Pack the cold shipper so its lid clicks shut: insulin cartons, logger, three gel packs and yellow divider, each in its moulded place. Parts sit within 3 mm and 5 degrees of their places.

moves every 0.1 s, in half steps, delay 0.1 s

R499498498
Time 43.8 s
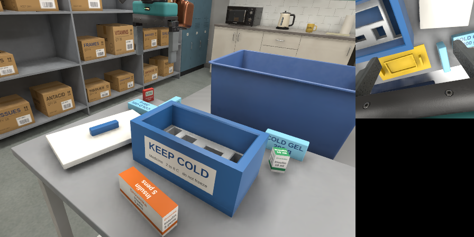C528 R487533396500600500422500563110

E504507
E512521
E519533
E519532
hold
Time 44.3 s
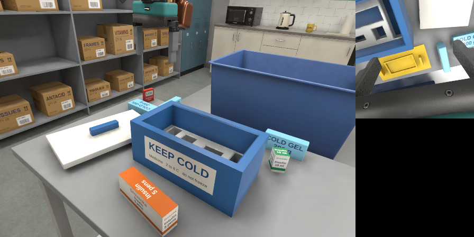C528 R487533396500600500422500563110

hold
hold
hold
hold
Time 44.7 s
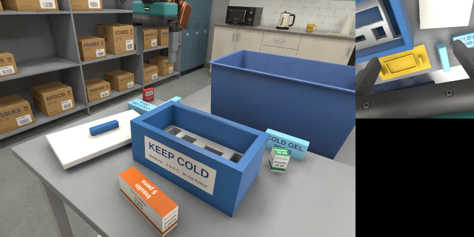C528 R487533396500600500422500563110

hold
R499498483502510499460
R499500464505520496460
R501502442506532495460
R502506426507540493500
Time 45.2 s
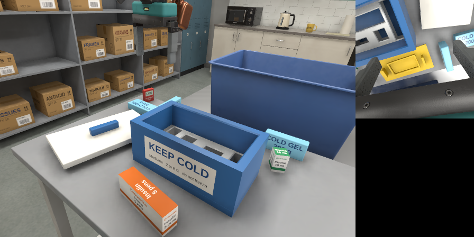C528 R487533393501600502428500569109

R501510418507546490500
R501514416507548490478
R501516416506550489500
R502518416505550489500
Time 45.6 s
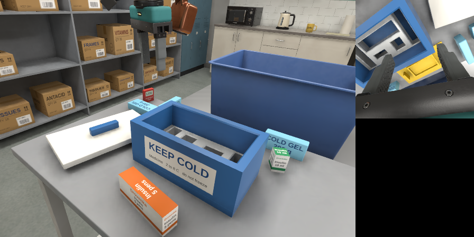C528 R488535380507600505449499586066

R501522417504550489500
R502526416505550487500
R503528416504548486500
R502530418503548486500
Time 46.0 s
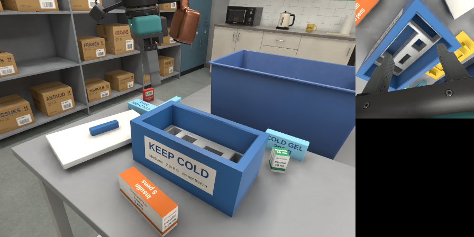C528 R488539366515599505474499597066

R501534419501548488500
R501536421500550488500
R500540421500550488500
R502542424499550488500
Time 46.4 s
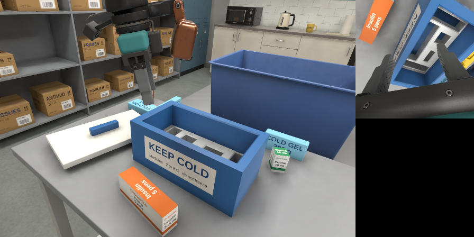C528 R488545354522598500502499600066

R501548424498548488500
R502550428497548488500
R499556431496548488500
R500560436495550487500
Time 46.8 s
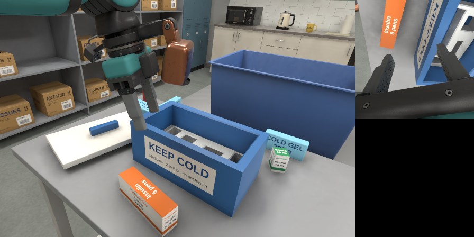C528 R489553342527596493529499596066

R500566444494550487500
R501570451493550488500
R500572458493548490500
R500574466492548490500
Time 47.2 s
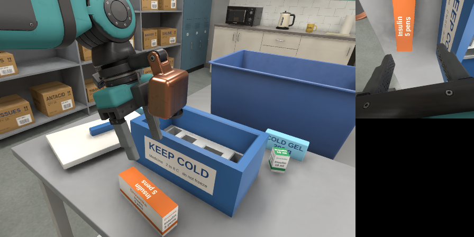C528 R489565334530594482554499584066

R498566475493542493500
R498554487494534495500
R499532493
R499516499499510499500
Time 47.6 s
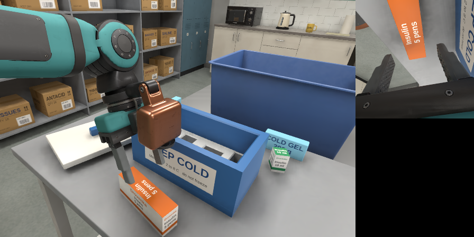C528 R489574331528592472570500571066

R499504499
hold
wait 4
R499496499
hold
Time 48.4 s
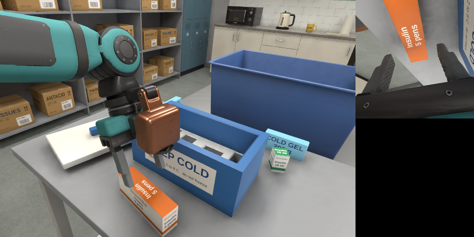C528 R489575330528592472571500570066

hold
hold
hold
R499516499
R499532499
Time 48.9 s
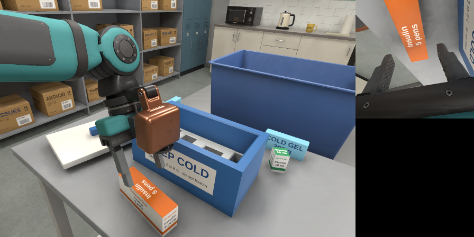C528 R489575330528592472571500570066

R497550500499500499500
R499554501
R499550501
R500542500
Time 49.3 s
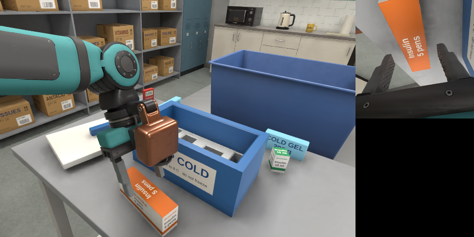C528 R489583331529591471571500570066

R499526499
hold
hold
R499498499500500500495
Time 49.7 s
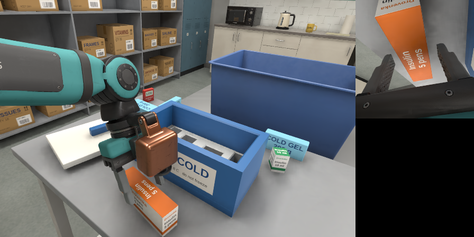C528 R488587330529591471571500570066

hold
R500498500500500500495
R500498500500500500495
R500500500500500500495
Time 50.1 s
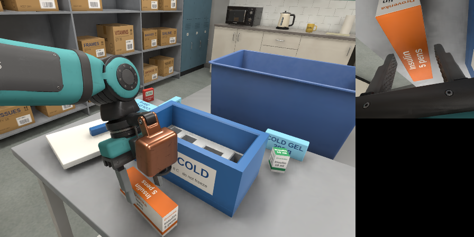C528 R489587331529591471571500570056

R499500499500500500495
R499500499500500500495
R499498499500500500495
R500498500500500500495
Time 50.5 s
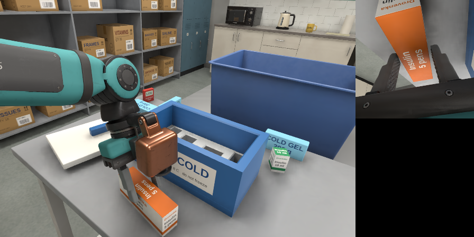C528 R488587330528591471571500570046

R500498500500500500495
R501498499500500500495
R500498497500500500495
hold
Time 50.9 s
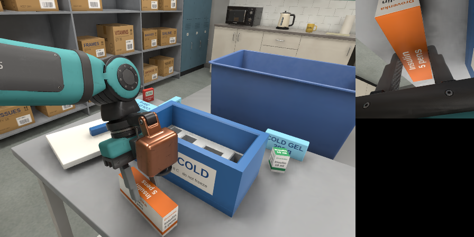C528 R489587330528591471571500570040

R499498499500500500495
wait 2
R500474500500498500500
R501448501
R503412506500494500500
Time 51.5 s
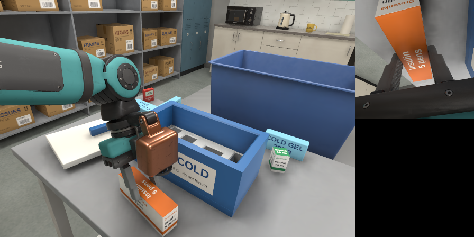C528 R489584330528592471571500571039

R507388510500494500500
R514374520500492500500
R525370529500492500500
R535378544500490500500
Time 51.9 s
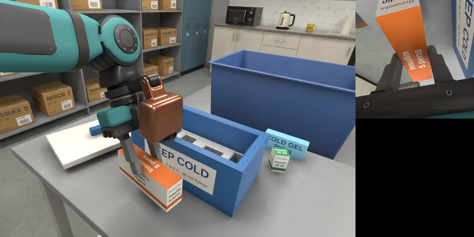C528 R491566333529592473568500574039

R547390557500490500500
R558408571500490500500
R569428583500490500500
R578454592500490500500
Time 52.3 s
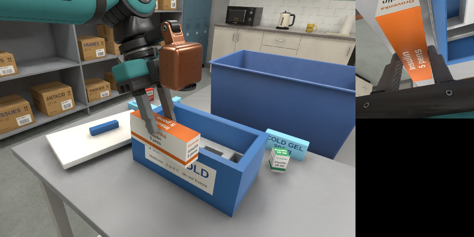C528 R499550343530592474564500577039

R580480594500490500500
R568502582
R551516562502494499500
R529514535
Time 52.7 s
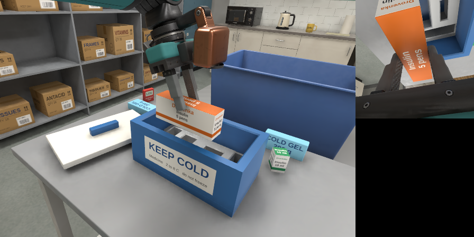C528 R511548357531592475560501580039

hold
hold
hold
hold
R497524500
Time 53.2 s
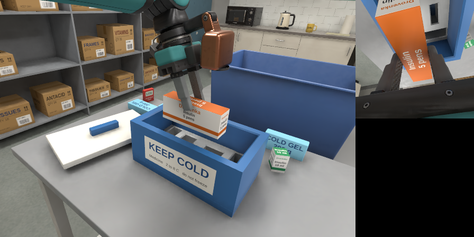C528 R513550359532592477559500581039

R497552500
R497586500499500498500
R499602498
R499596498
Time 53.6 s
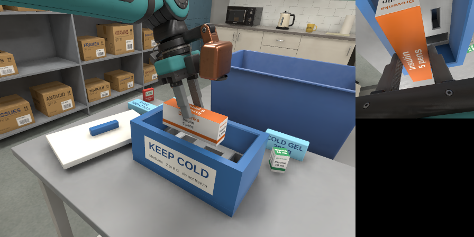C528 R513558360532592476559500580039

R499578498
R497554500
R496542498
R498542497
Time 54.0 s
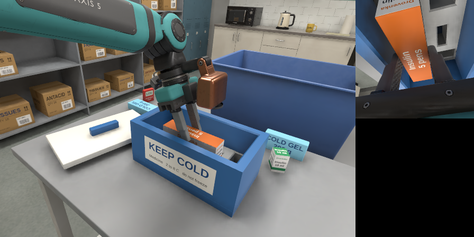C528 R513572360533591476559500581039

R499546498
R499548498
R499540498
R499526498
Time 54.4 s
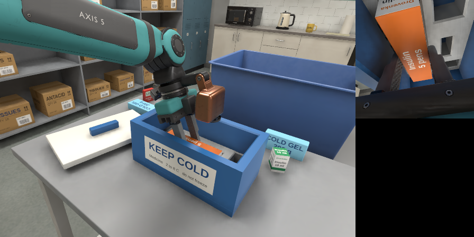C528 R513579360533591476559500581039

R499512498
hold
hold
R499500498500500500510
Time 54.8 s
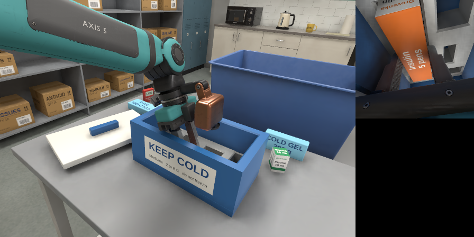C528 R513582359533591476559500581039

R499500498500500500505
R499494498
R499472498
R497440500
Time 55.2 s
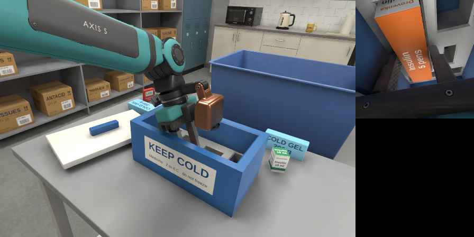C528 R513582359532591476559500581044

R497404500
R502378499
R524372502501494502500
R554382505502486503518
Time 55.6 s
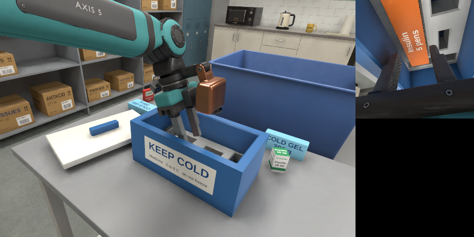C528 R513567360533592476559500581044

R591414510502478506500
R618446513503476505500
R636478514503474505500
R644498514502474503500
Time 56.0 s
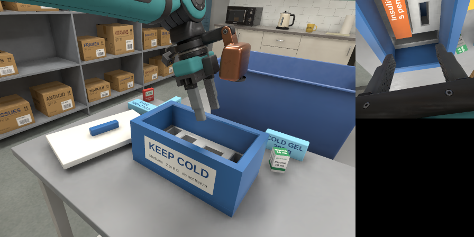C528 R527554361532593481550500587062

R645514514502474503500
R644524514502474504500
R639538515502474504500
R634550515502474504500
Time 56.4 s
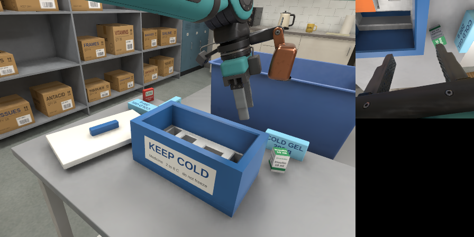C528 R550556364531594487537501593062

R625568513501474504500
R611580511503474503500
R582586509503478503500
R551578505502482501500
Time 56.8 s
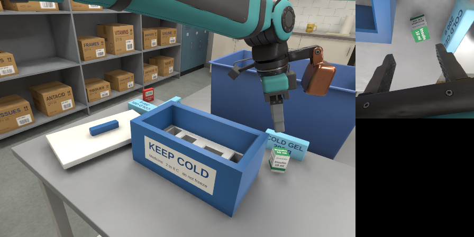C528 R570566366530595492523501597062

R523554503
hold
R500508500500498500500
hold
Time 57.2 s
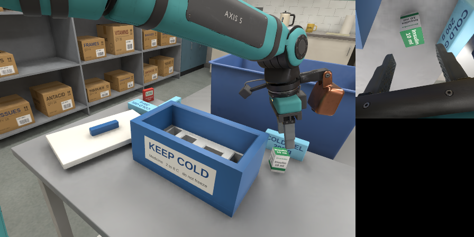C528 R575575367530595495517500598062

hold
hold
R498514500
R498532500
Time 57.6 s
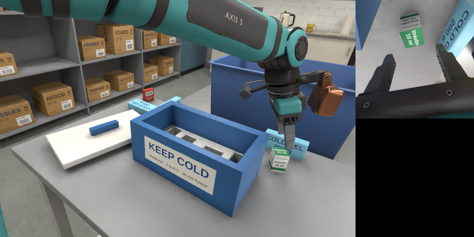C528 R575575367530595495517500599062

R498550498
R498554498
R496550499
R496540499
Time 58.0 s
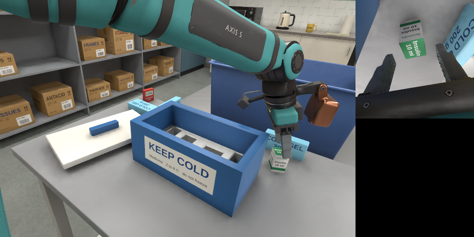C528 R575584367529595495517500599062

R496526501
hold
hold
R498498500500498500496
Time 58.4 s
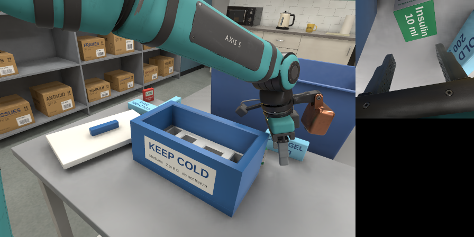C528 R574588367530595495517500599062

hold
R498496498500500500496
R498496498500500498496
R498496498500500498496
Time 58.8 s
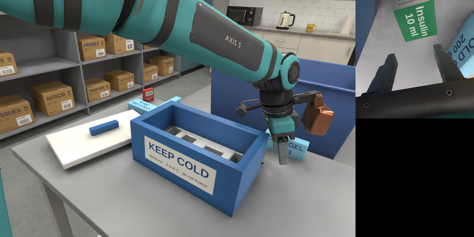C528 R574587367529595495517500599054

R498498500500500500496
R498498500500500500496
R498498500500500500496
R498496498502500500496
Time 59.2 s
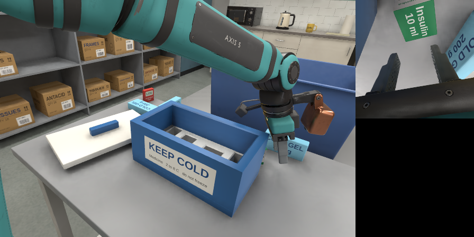C528 R574588367530595495516500599046

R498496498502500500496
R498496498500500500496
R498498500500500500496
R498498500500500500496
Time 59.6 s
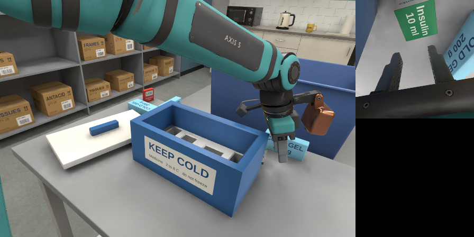C528 R574587367530595495516500599038

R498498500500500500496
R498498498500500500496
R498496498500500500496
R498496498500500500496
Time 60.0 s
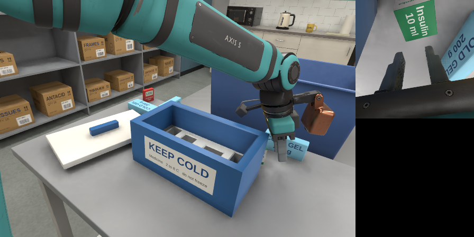C528 R574588367530595495516500599030

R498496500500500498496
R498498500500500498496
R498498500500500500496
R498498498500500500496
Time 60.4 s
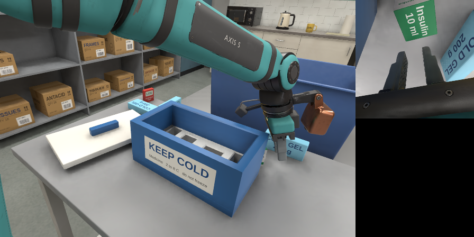C528 R574587367530595495516500599022

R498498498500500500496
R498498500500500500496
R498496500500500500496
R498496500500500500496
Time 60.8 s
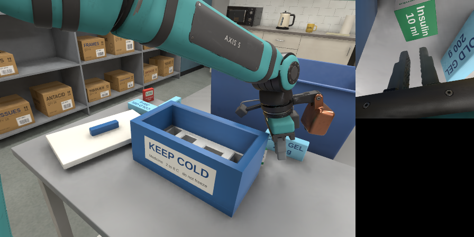C528 R574588367530595495516500599014

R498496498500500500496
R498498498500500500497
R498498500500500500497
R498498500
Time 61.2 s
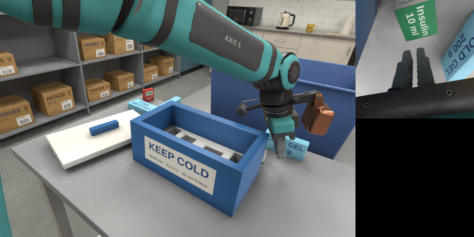C528 R574588367530595495516500599005

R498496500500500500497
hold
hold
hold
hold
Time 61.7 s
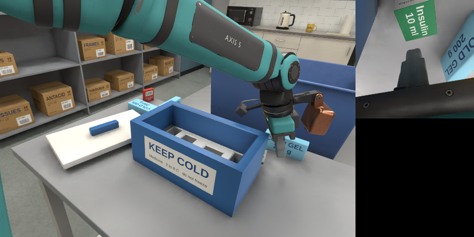C528 R574587367529595495516500599000

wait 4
R498478498500500498540
R496458501500500500540
R485430505502500510540
R468416513504498522500
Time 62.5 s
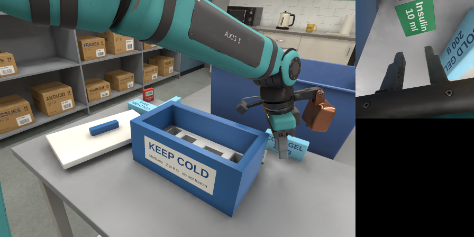C528 R574583367529596495516500599050

R443426524505496532500
R426446532506496536500
R432482529505496532500
R449508522504498526500
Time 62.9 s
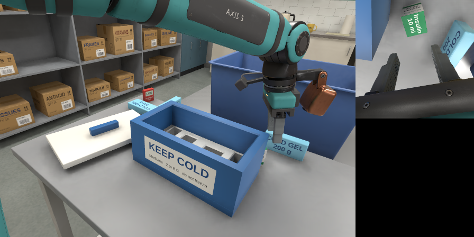C528 R565573371512599498515500599050

R471520512
hold
hold
hold
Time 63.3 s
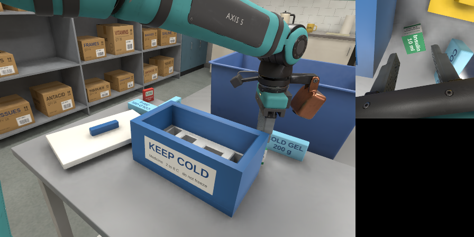C528 R561576373505600499514500599050

hold
R498522498
R498544498500498500500
R498560498
R498558498
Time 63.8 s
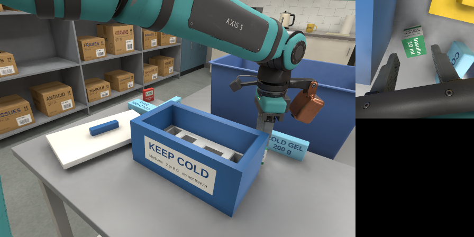C528 R561581373505600499514500599050

R496538499
hold
hold
R498500500500500500496
